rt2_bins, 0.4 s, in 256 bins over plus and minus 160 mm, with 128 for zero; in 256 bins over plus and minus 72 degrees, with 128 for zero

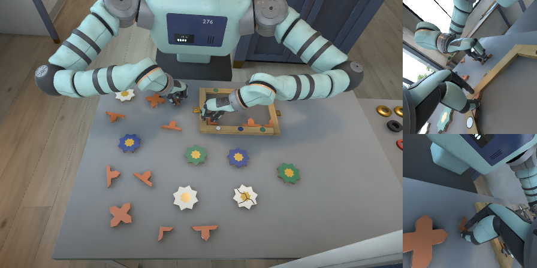R 300 -56 873, 0 1 -100, -57 82 1, 0, tips 13 30 104, 14 47 105, 5 37 60. L 380 48 885, -1 -19 -98, 2 98 -19, 8, tips 13 -25 104, 13 -53 105, 6 -36 57. Base. Camera 843 -24 1482, -56 7 -83, 1 100 7

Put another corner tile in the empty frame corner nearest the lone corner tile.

0 128 128 128 128 128 128 253 128 128 128 128 128 128 128 128 126 132 124 128 128 128 128 228 128 128 128 128 127 128 128 128 128 128 128 128
